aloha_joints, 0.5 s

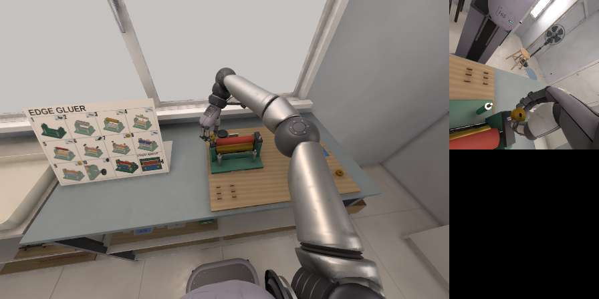R joints 106 15 73 45 -34 -99 -99, 537 -24 940, 0 0 -100, -66 75 0, 19, tips 12 23 104, 20 54 106, 5 55 105, -8 36 47. Torso joints 660. Base. Head -8 49. Camera 129 -13 1330, 65 -10 -75, -15 -99 0
[1.842, 0.254, 1.272, 0.781, -0.587, -1.731, -1.732, 0.23, 0.012, 0.023, 0.104, 0.020, 0.054, 0.106, 0.005, 0.055, 0.105, -0.008, 0.036, 0.047, 0.660, 0.000, 0.000, 0.000, -0.148, 0.849]

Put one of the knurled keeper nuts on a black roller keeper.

[1.827, 0.241, 1.255, 0.774, -0.599, -1.724, -1.735, 0.05, 0.014, 0.041, 0.098, 0.019, 0.044, 0.103, 0.005, 0.047, 0.102, -0.008, 0.036, 0.047, 0.660, 0.000, 0.000, 0.000, -0.148, 0.848]
